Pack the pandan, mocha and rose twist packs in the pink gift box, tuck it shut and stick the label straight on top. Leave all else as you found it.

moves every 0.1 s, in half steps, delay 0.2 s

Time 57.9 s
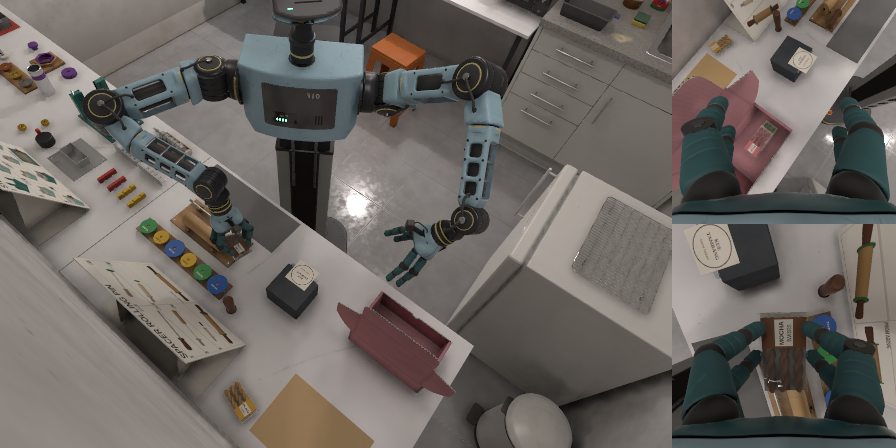C558 R445769399521594474421501438037t519473629i519526630m481533631r481467631e368693447 L552734374437577497504508600112t519566631i519434631m481434631r481566631e587647440

hold
hold
hold
R498502502
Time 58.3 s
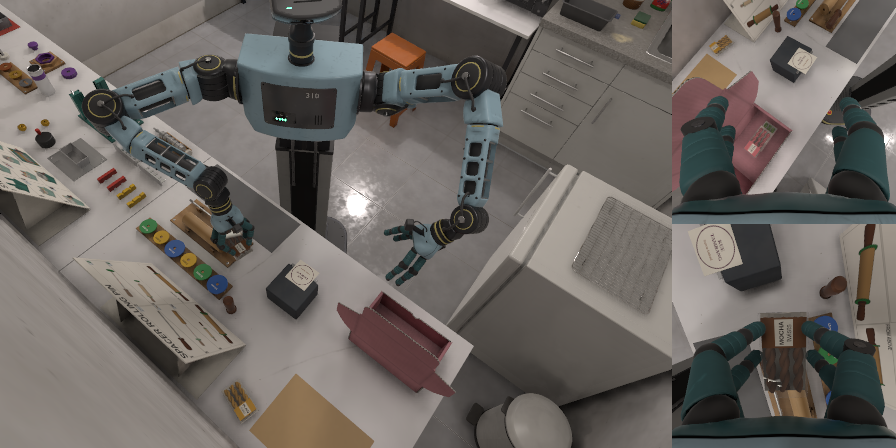C558 R445769399522594474422501438037t519473629i519526630m481533631r481467631e369693447 L552733374437577497504508600112t519566631i519434631m481434631r481566631e587647440

hold
hold
hold
hold
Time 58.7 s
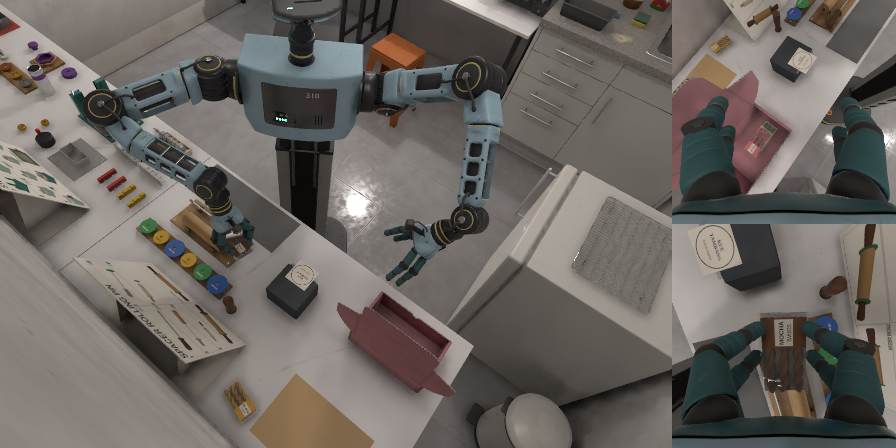C558 R445769399522594474422501438037t519473629i519526630m481533631r481467631e369693447 L552733374437577497504508600112t519566631i519434631m481434631r481566631e587647440

B500502499
B500507497
B501514493
B501522490
R506498500 B501529487
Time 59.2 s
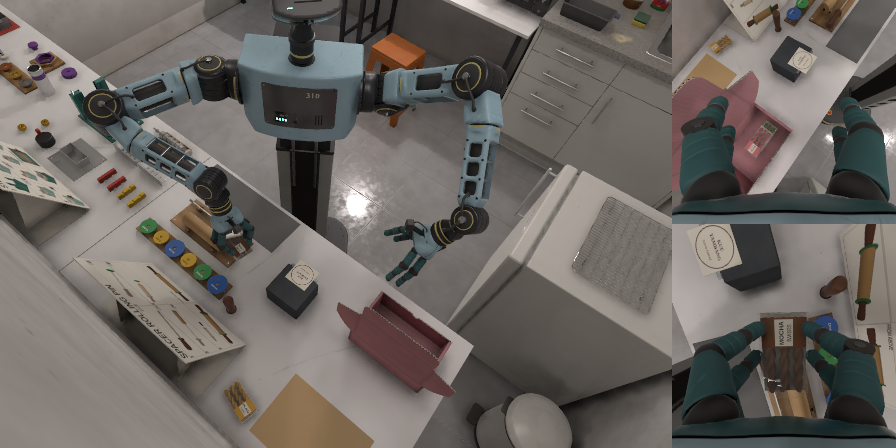C558 R445770399522594474422502438037t519473629i519526630m481533631r481467631e370693447 L552733374437578497504508600112t519566631i519434631m481434631r481566631e588647439

B502536484
B503542481
B503547478
B503552476
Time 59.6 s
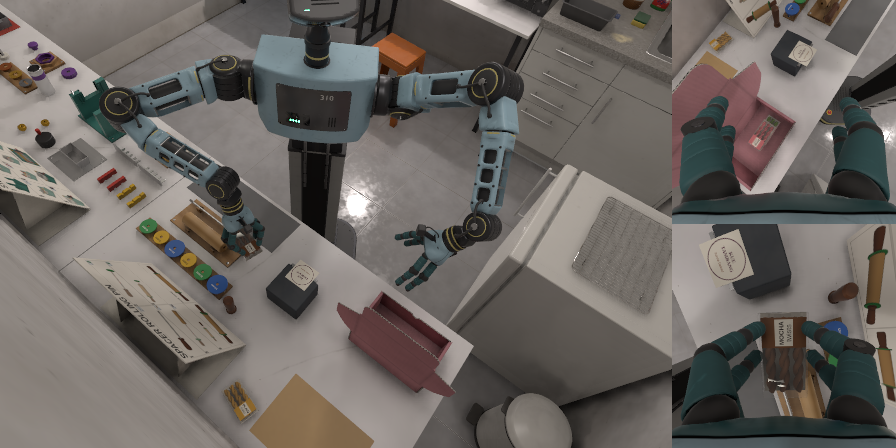C558 R454770400521594473419502441037t519473629i519526630m481533631r481467631e380693451 L560733371437578499508508599112t519566631i519434631m481434631r481566631e598647434

B503557474
B504560472
B504562471
B504563471
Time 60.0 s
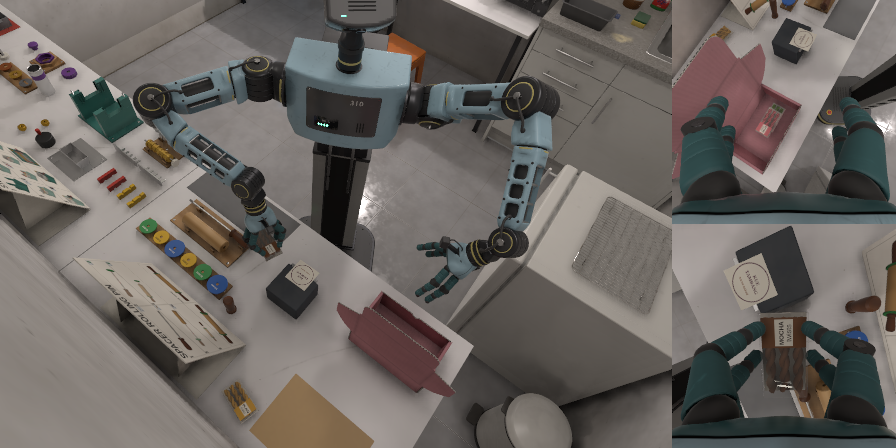C558 R469770400519594472415502447037t519473629i519526630m481533631r481467631e400693456 L573733363437578504515508599112t519566631i519434631m481434631r481566631e616647423

B504564471
B504564471
B504563471
B504561472
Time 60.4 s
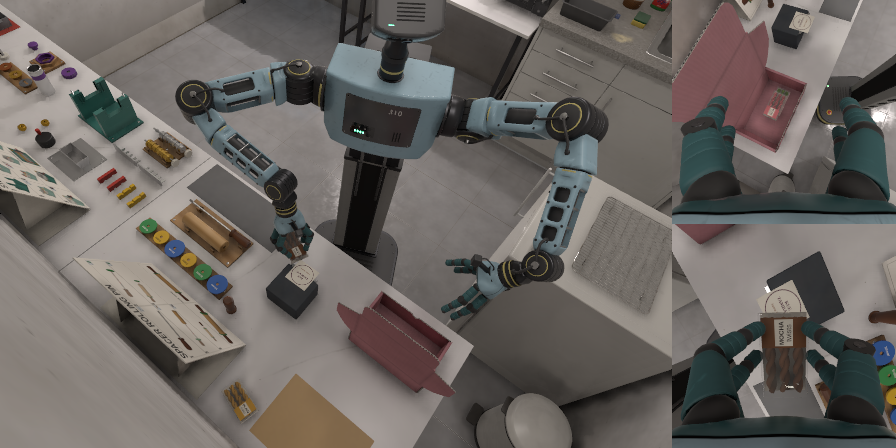C558 R489770398516594470411501455037t519473629i519526630m481533631r481467631e424693460 L589734352437577510524508597112t519566631i519434631m481434631r481566631e637647409

B504558473
B504553475
B503549477
B502544480
